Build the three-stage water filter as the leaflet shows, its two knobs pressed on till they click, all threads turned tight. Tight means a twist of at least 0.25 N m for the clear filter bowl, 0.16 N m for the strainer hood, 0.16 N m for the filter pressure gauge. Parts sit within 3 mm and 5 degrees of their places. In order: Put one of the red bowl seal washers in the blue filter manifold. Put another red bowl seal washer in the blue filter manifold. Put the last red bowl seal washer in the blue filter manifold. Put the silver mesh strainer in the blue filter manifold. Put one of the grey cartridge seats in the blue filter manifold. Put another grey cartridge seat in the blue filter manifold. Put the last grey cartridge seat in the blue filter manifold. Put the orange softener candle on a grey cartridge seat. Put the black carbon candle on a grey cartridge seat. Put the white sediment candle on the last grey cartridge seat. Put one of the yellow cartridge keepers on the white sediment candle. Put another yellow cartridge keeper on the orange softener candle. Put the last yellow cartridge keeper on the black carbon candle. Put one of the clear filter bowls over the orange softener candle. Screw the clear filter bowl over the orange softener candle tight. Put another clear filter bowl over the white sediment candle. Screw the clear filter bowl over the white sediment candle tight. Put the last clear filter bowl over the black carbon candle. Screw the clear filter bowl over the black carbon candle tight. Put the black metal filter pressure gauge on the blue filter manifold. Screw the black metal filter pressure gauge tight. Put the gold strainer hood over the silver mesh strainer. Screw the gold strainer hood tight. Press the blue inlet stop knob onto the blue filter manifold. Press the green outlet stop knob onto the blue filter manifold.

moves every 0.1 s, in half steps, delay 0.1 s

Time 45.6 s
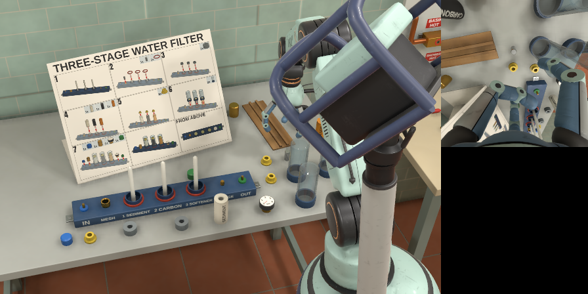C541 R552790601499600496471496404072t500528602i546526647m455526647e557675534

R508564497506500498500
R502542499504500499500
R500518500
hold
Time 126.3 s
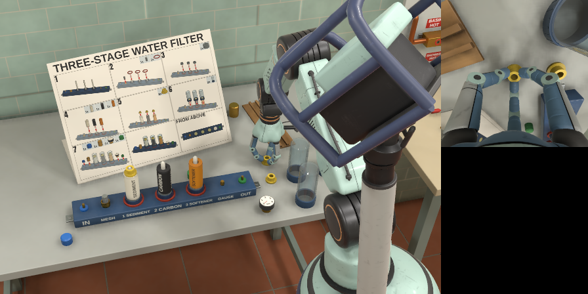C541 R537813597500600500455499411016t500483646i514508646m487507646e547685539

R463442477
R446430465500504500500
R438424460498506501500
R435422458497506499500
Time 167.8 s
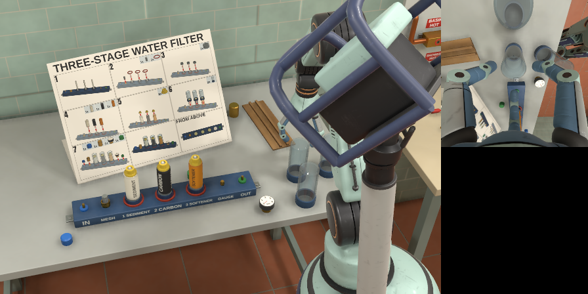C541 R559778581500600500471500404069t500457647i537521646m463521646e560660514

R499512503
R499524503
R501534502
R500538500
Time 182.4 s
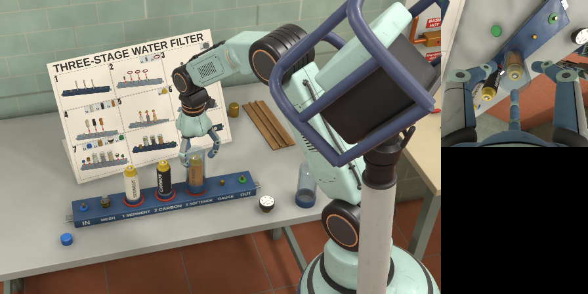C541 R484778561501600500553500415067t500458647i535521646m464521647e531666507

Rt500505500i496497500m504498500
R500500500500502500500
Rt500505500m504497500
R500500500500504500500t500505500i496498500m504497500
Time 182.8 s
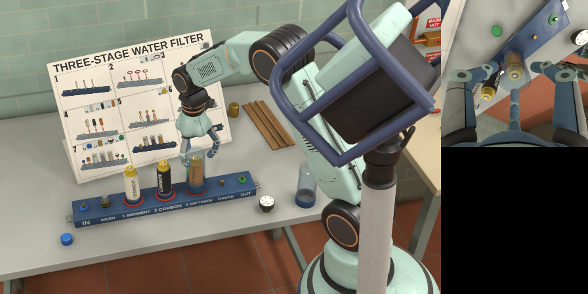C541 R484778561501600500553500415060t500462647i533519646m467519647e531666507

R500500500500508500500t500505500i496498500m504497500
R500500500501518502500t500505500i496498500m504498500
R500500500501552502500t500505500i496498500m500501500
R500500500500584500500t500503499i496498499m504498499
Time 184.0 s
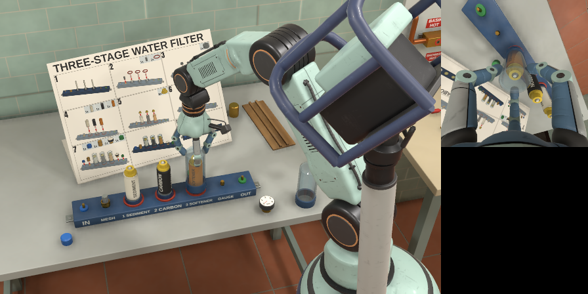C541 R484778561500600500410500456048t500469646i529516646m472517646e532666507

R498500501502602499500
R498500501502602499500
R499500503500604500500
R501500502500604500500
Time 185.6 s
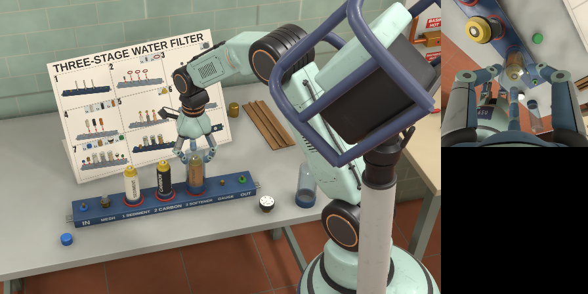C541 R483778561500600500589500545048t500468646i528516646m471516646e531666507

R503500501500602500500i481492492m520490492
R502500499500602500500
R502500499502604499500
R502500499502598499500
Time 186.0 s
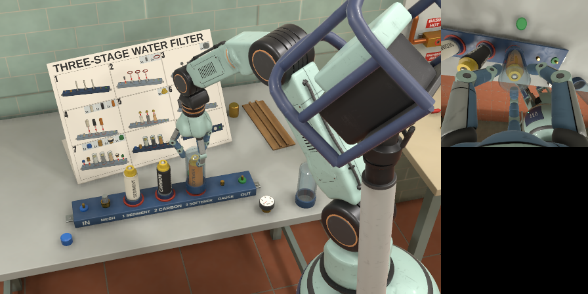C541 R484779561500600500595500469048t500469646i528516646m471516646e531666507

R502500499500560500500
R502500499499522498500
hold
hold
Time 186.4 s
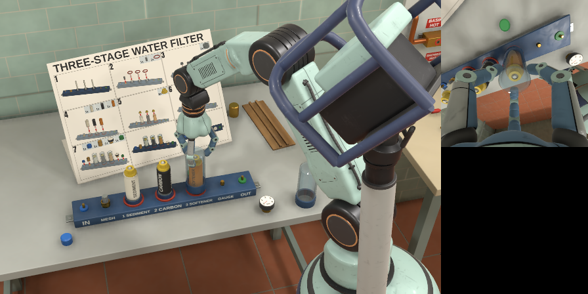C541 R484779561501600500577500436048t500469646i528516646m471516646e531666507

R502500499500498500500t500511496i485493495m515492495
Rt500504499i495498499m505497499
R502498499500496500500t500499500i501501500m499501500
R502498499500486500500t500497500i503502500m498502500
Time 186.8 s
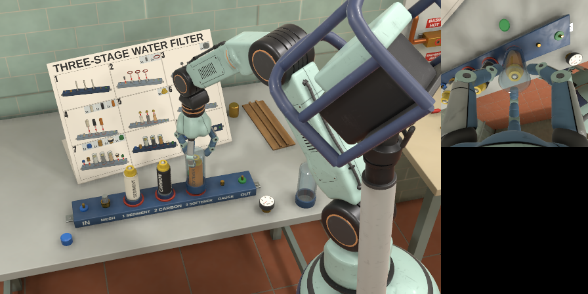C541 R484779561500600500578500437050t500468646i528516646m470516647e531666507

R501500497500452500500t500496500i504503500m496503500
R499500498498416501500t500492500i507504500m494505500
R500500500498398501500t500492500m496503500
R501500502500394500500t500495500i504502500
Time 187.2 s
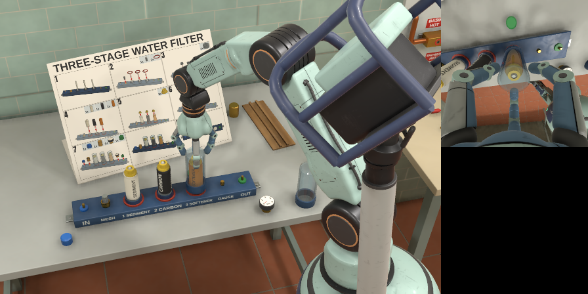C541 R484778560500600500597500477062t500461647i533519646m465519647e531666507

R500500500500396500500t500499500
R500500500500396500500
R500500500498396501500
R500500500498396501500
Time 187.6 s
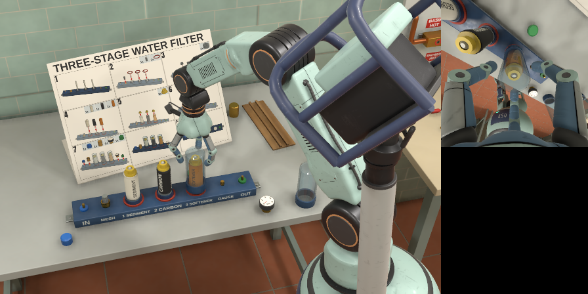C541 R484779560501600500585499553067t500458647i535521646m464520647e531666507

R500500500500396500500
R500500500500398500500
R500500500498396501500
R500500500498396501500
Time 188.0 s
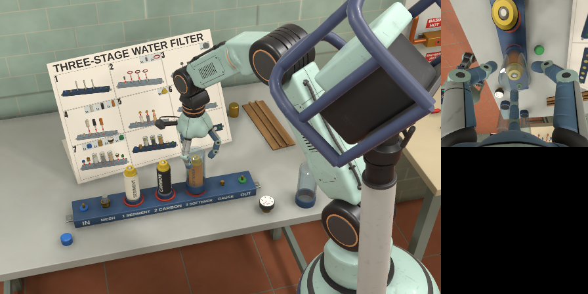C541 R484779560500600500522500598067t500458647i536520646m464520647e531666507

R500500500500396500500
R500500500500398500500
R500500500498396501500
R500500500498396501500
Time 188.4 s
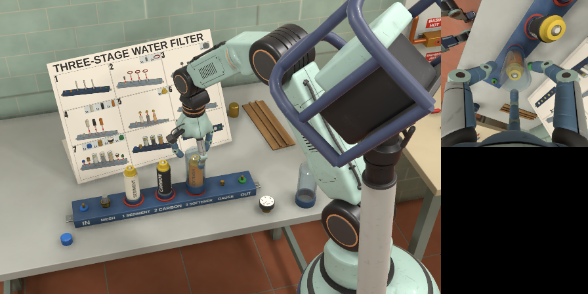C541 R484779560500600500446500584067t500458647i536520646m464520647e531666507

R500500500500396500500
R500500500500396500500
R498500501500396500500
R498500501500396500500
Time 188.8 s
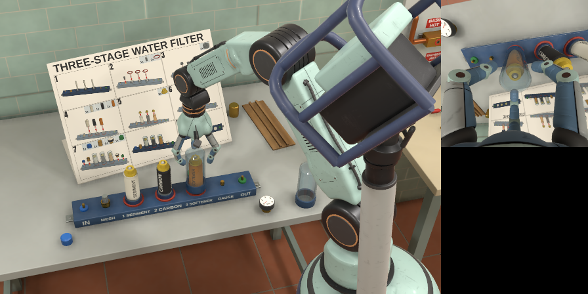C541 R484778560500600500402500520067t500458647i536520646m464520647e531666507

R500500500500398500500
R502500499500396500500
R500500500500396500500
R500500500498396501500
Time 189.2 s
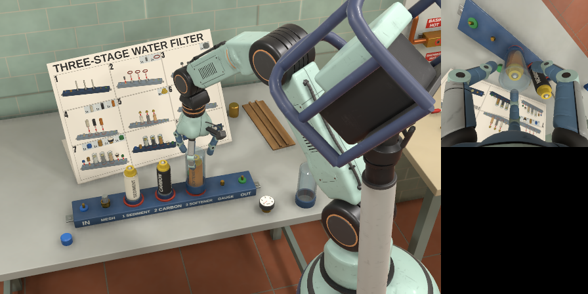C541 R484779560500600500416500445067t500458647i536520646m464520647e532666507

R500500500497394499500
R500500500500396500500
R500500500500396500500
R500500500500398500500
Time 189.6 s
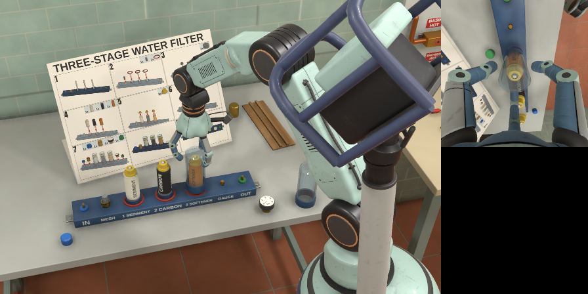C541 R484779560500600500480500402067t500458647i536521646m464520647e531666507

R500500500500396500500
R500500500500402500500
R500500500500440500500
R500500500498480501500
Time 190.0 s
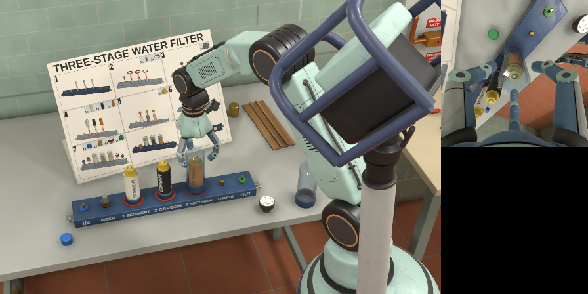C541 R484778561501600500550500414067t500458647i536520646m464520647e531666507

hold
hold
Rt500505500i496498500m505498500
R500500500502502499500
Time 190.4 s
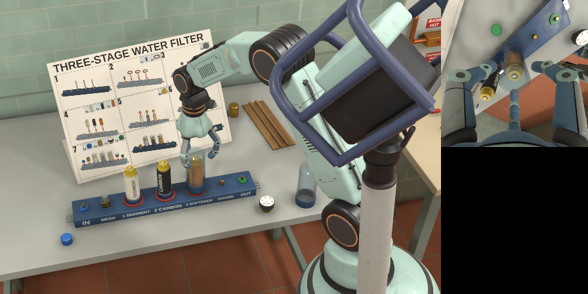C541 R484778561500600500554499416066t500458647i535520646m464520647e531666507

Rt500505500i496498500
R500500500500504500500t500505500i496498500m505497500
R500500500500508500500t500505500i496498500m504497500
R500500500500518500500t500505500i496498500m504497500
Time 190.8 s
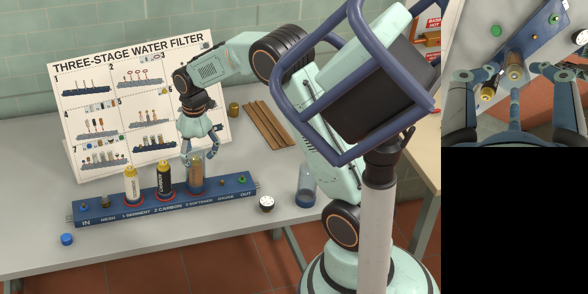C541 R484778561501600500551500414055t500465647i531518646m470518647e531666507

R500500500501550502500t500501500i496498500m500499500
R500500500501586502500t500501499i500499500m501499499
R500500500500600500500t500507498i493496498m508494497
R500502500499604498500t500514496i486492495m516489494
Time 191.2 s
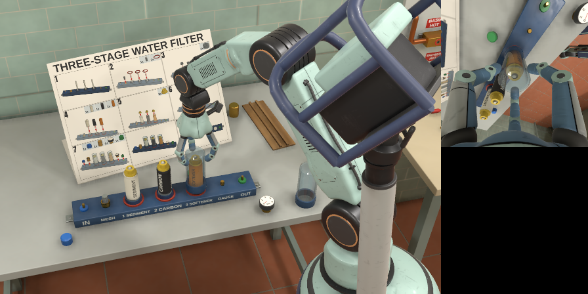C541 R484778560500600500508500400052t500466647i529516647m470518647e532666507

R500502500500604500500t500517494i480490492m521487491
R500500500500604500500
R500500500500604500500
R500500500502604499500t500515495
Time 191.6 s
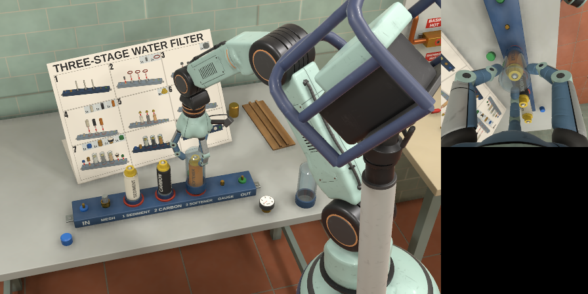C541 R484779560500600500435500424049t500468646i528516646m472517646e531666507

R500500500502604499500m519487492
R500500500500604500500
R500500500500602500500
R500500500500604500500
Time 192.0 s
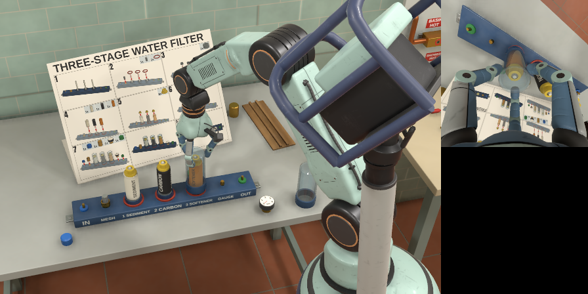C541 R484779560500600500400500492049t500468646i528516646m472517646e531666507

R500500500500606500500
R501500502500604500500
R501500502500604500500
R501500502502604499500
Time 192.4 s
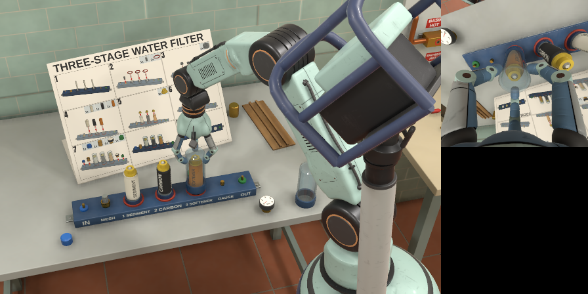C541 R484779560500600500424500565049t500468646i528516646m472517646e531666507

R503500501502604499500i480491492
R502500499500604500500
R503500501500604500500
R503500501500604500500
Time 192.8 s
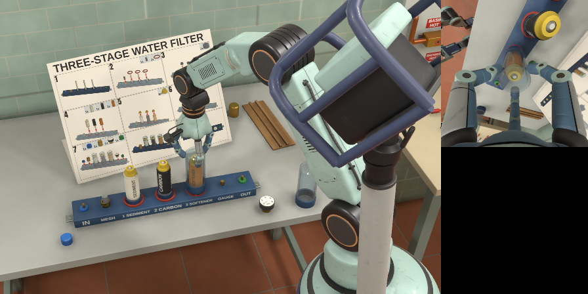C541 R484779560500600500493500600049t500468646i528516646m472517646e531666507

R503500501500604500500
R503500501500604500500i479492492
R502500499499604498500
R502500499501604497500
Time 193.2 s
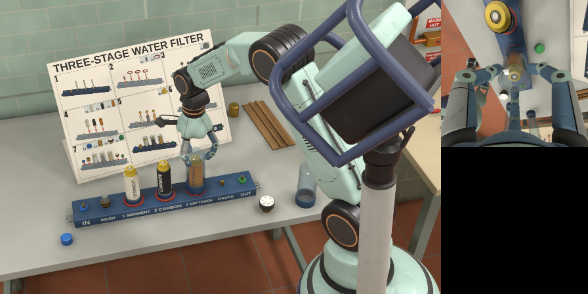C541 R484779560500600500565500576049t500468646i528516646m472517646e531666507

R502500499502604499500
R502500499500602500500
R502500499500602500500
R502500499500604500500
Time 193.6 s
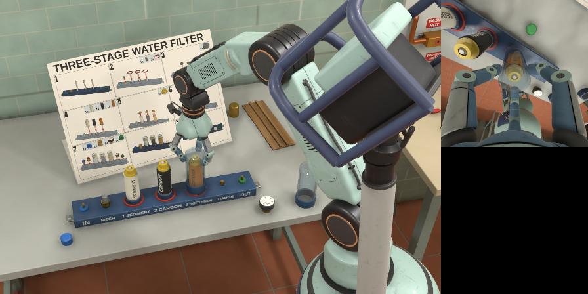C541 R484779561500600500600500507049t500468646i528516646m472517646e531666507

R502500499500604500500
R502500499499598498500
R502500499499560498500
R502500499500520500500
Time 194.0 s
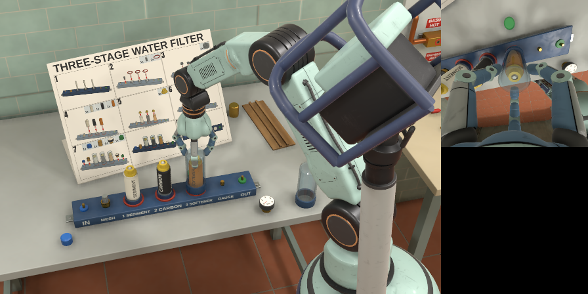C541 R484779561500600500579500439049t500468646i528516646m472517646e531666507

hold
hold
Rt500508498i490496497m510494497
Rt500501500i500500501m501500500
R500500500500496500500t500498500i502501500m498501500
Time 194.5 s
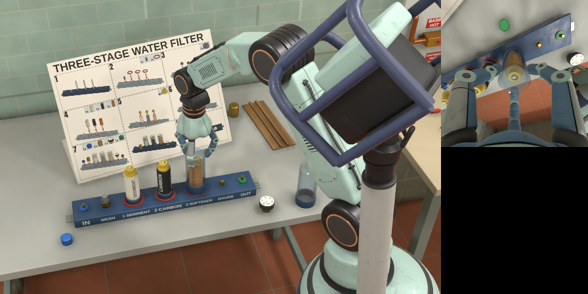C541 R484779561500600500577500436050t500467647i528516646m471517647e531666507

R500500500500486500500t500496500i504502500m497502500
R499500498499452498500t500492500i507504500m494504500
R500500500500416500500t500492500m494504500
R500500500500398500500t500495500m496502500
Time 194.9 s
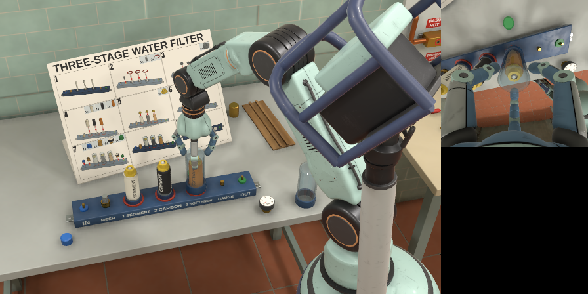C541 R484779560500600500594500467063t500460647i534519647m466520647e531666507

R500500500500396500500t500499500m499501500
R500500500500396500500
R500500500498396501500
R500500500498396501500
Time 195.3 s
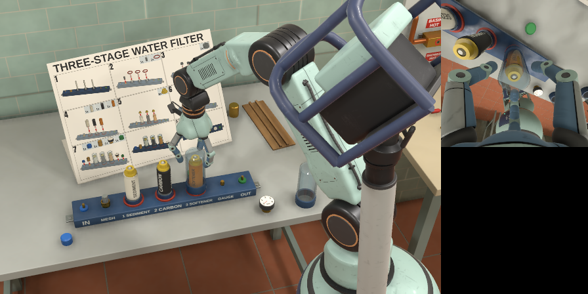C541 R484779560500600500590500544066t500459647i535520647m464521647e531666507

R500500500500396500500
R500500500500396500500
R500500500500396500500
R500500500498396501500
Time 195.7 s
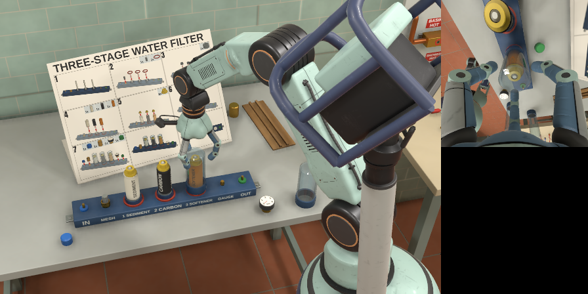C541 R484779560500600501532499595066t500459647i535520647m464521647e531666507

R500500500498404501500
R501500502500440500500
R500500500
hold
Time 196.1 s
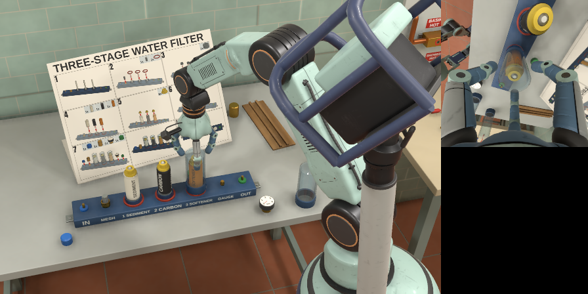C541 R484779560500600500487500599066t500459647i535520647m464521647e531666507

R500500500500500500500
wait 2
Rt500505500i496498500m504497500
R500500500500502500500
Rt500505500i496497500m504497500
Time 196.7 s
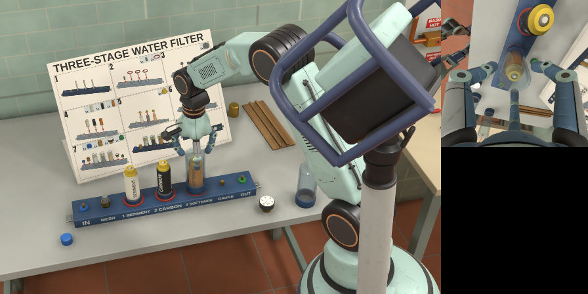C541 R484779561500600500487500599060t500462647i533519647m467519647e531666507

R500500500500502500500t500505500i496497500m505497500
R500500500500508500500t500505500i496497500m505498500
R500500500500516500500t500505500i496498500m505498500
R500500500500538500500t500500499i500501500m505497500
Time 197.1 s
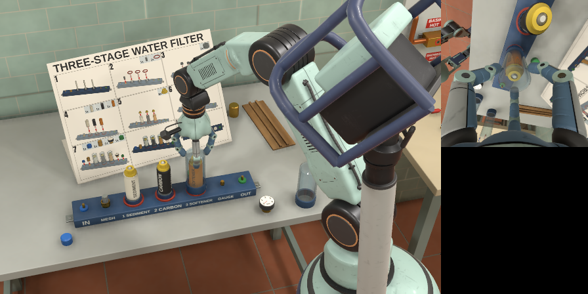C541 R484779560500600500493500600052t500467647i530517647m471517647e531666507

R498500501500562500500t500504499i495498499m504497499
R498500501500572500500t500510497i487493496m511493496
R500502500500574500500t500517495i480489492m518489492
R500502500500576500500t500517494i480489492m520488491
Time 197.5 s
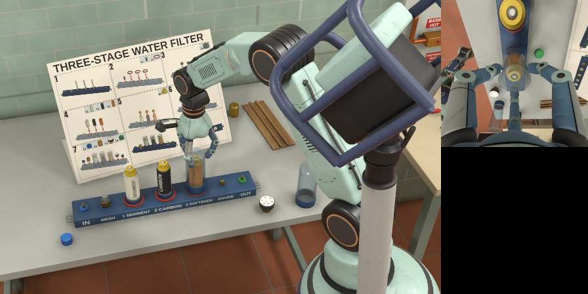C541 R484779560500600500543500590049t500468647i529516646m472516647e531666507

R500500500500572500500
R500500500500554500500
R500500500502538499500
R500500500502532499500
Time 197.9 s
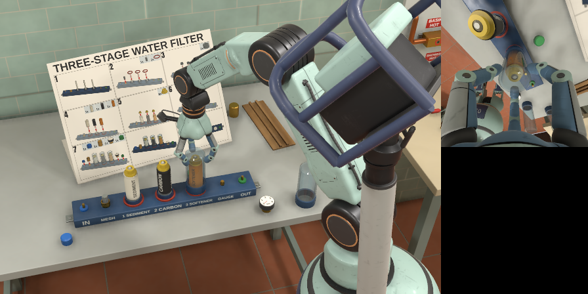C541 R484779560500600500577500564049t500468646i529516646m473516646e531666507

R501500502500530500500
R501500502500530500500
R501500502500528500500
R500500500500530500500
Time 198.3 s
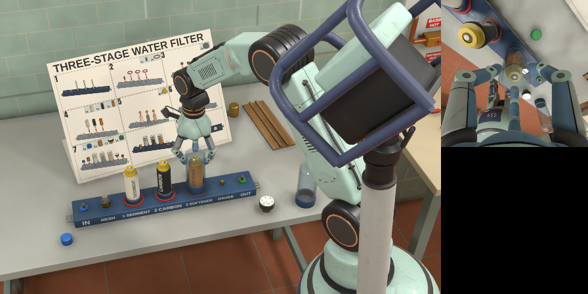C541 R484779560500600500589500546048t500468646i529516646m473516646e531666507

R500500500500530500500
R501500502500530500500
R501500502500530500500
R501500502500528500500
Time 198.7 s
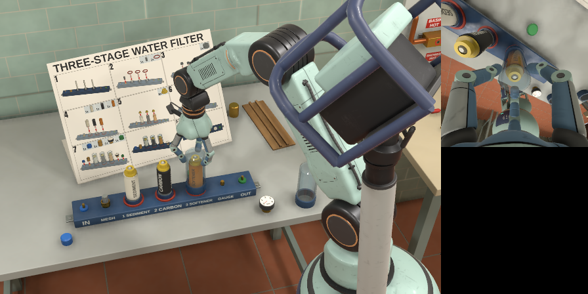C541 R484779560500600500597500524049t500468646i529516646m473516646e531666507

R501500502500528500500
R501498502500530500500
R501498502502532499500i479491492m518487492
R501500502502532499500
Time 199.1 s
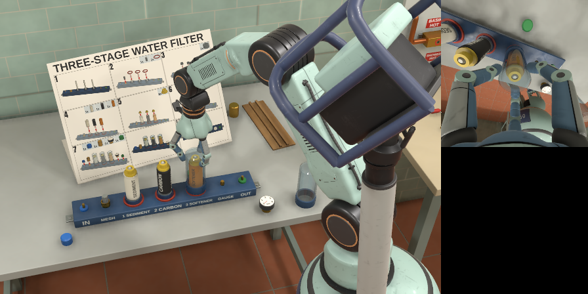C541 R484779560500600500600500502049t500468646i530514646m474518646e531666507

R501500502500530500500i478493492m516485492
R501498504500522500500
R501500502500494500500t500515495i476496492m513483492
hold
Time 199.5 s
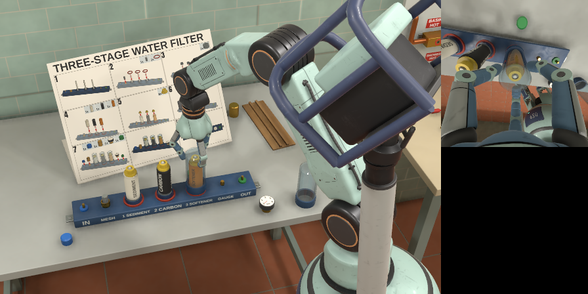C541 R484780560500600500600500493049t500468646i531514646m475518646e531666507

hold
Ri476495492
hold
Rt500511497i484494495m511490495
Rt500503499i495499499m503496499
R500500500500504500500t500499500i501501500m499500500
Rt500497500i503502500m497501500
Rt500495500i504503500m494503500
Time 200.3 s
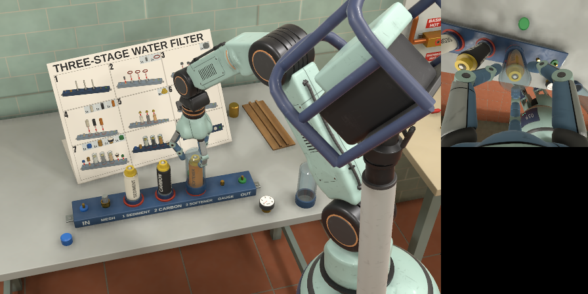C541 R484779560500600500600500494052t500466646i532515647m473518646e531666507

Rt500492500i505506500m491503500
Ri503504500
Rt500497500i501503500m496501500
R500498500t500498500i501502500m497501500
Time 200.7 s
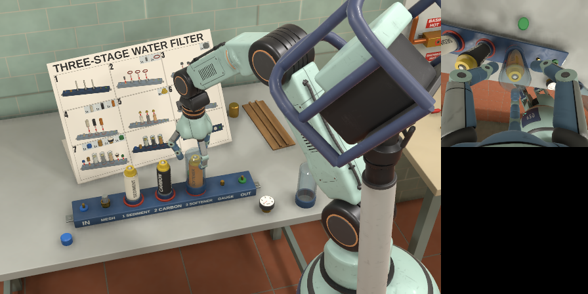C541 R484779560500600500600500494066t500459646i536520647m465521646e531666507

R503482501500492500500m498500500
R508462499500480500500
R523446499500458500500
R541442497500440500500
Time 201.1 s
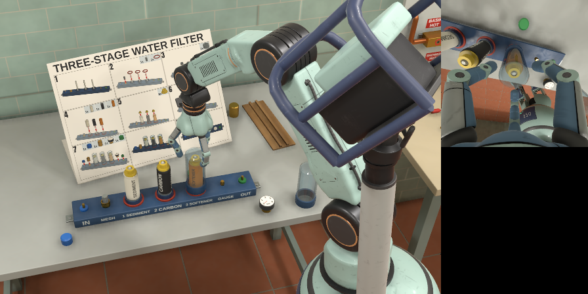C541 R485774560500600500600500505069t500458646i537521647m463521646e535663504

R568454496500424500500
R591472495499412498500
R606492494499408498500
R610506495499408498500
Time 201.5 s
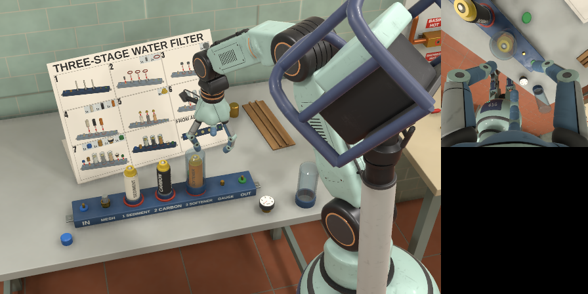C541 R501765559500600501580500560069t500458646i537521646m463521646e546656497

R610518495499408498500
R608526495499406498500
R606528496499406498500
R608530495499406498500
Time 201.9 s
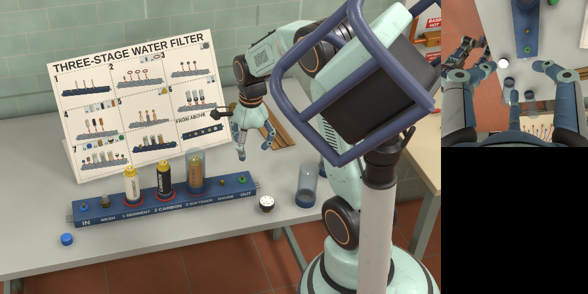C541 R525770557500600501522500598069t500458646i537521646m463521646e554652494

R609528497499408498500
R609524497499408498500
R602518495500414500500
R592514497500426500500
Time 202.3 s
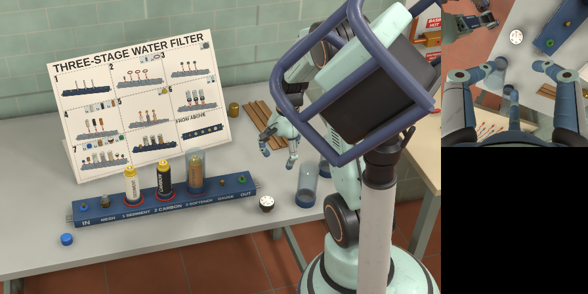C541 R549775556499600500454500589069t500458646i537521646m463521646e559651494

R567512499499448498500
R544512500499466496500
R522508501501484497500
hold
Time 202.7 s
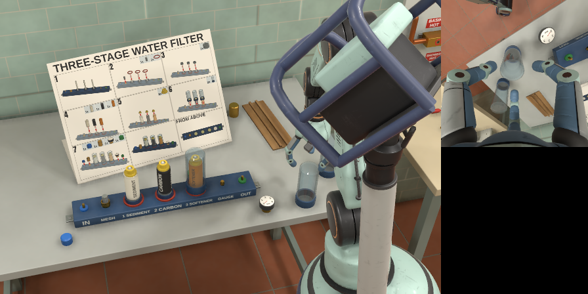C541 R563778555500600500426500568069t500458646i537521646m463521646e562651495

hold
hold
R499512504
R498526507500498500500
